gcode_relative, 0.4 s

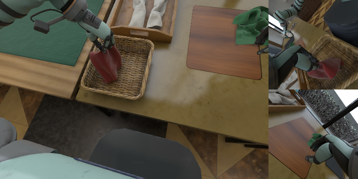R 536 -271 122, -1 0 -100, 100 -1 -1, 25, tips 13 20 104, 18 58 105, 3 58 105. L 423 193 140, 0 9 -100, 0 100 9, 0, tips 12 -29 105, 19 -39 104, 3 -41 105. Base. Head 14 54. Camera 193 18 474, 33 14 -93, 24 -97 -6

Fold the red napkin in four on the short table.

T2 G91 G1 X0.2 Y-21.8 Z-19.9 A4.6 B0.1 C0.0 S0.0
